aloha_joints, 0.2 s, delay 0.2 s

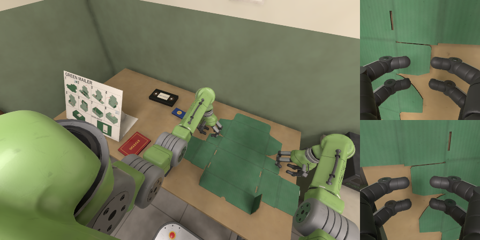R joints 10 29 28 36 55 -118 -59, 623 -227 49, 0 26 -97, 1 97 26, 26, tips 18 -21 130, 18 21 131, -18 21 131, -18 -21 130. L joints 2 30 20 47 56 -120 -50, 624 153 49, -1 -26 -97, 0 97 -26, 26, tips 18 21 130, 18 -21 131, -18 -21 131, -18 21 131. Torso joints 715. Base. Camera 101 39 777, 55 33 -77, 51 -86 0
[0.038, 0.524, 0.348, 0.812, 0.976, -2.091, -0.868, 0.21, 0.018, 0.021, 0.130, 0.018, -0.021, 0.131, -0.018, -0.021, 0.131, -0.018, 0.021, 0.131, 0.175, 0.502, 0.490, 0.637, 0.954, -2.056, -1.027, 0.21, 0.018, -0.021, 0.130, 0.018, 0.021, 0.131, -0.018, 0.021, 0.131, -0.018, -0.021, 0.130, 0.715, 0.000, 0.000, 0.000]

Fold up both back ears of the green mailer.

[0.037, 0.586, 0.233, 0.750, 0.888, -1.929, -0.985, 0.21, 0.018, 0.021, 0.130, 0.018, -0.021, 0.131, -0.018, -0.021, 0.131, -0.018, 0.021, 0.131, 0.171, 0.571, 0.356, 0.596, 0.873, -1.905, -1.130, 0.21, 0.018, -0.021, 0.130, 0.018, 0.021, 0.131, -0.018, 0.021, 0.131, -0.018, -0.021, 0.130, 0.715, 0.000, 0.000, 0.000]
